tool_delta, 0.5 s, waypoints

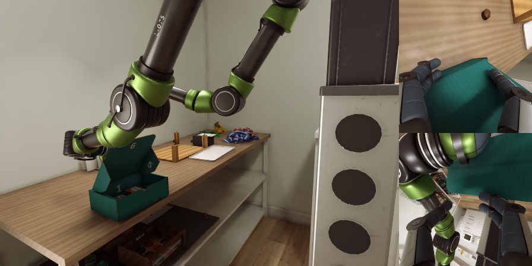R -243 126 818, 7 77 -63, 69 42 59, 49, tips 0 -34 146, 12 33 147, -12 33 147. L -301 309 912, 14 80 59, 77 -46 44, 90, tips 0 54 145, 12 -53 147, -12 -52 146. Base. Camera 407, -1 18 98, 100 3 0

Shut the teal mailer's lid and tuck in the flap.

R496504532501493503501t500500500i500500500m500500500 L500501500501499502499t500500500i500501500m500500501 B500500500
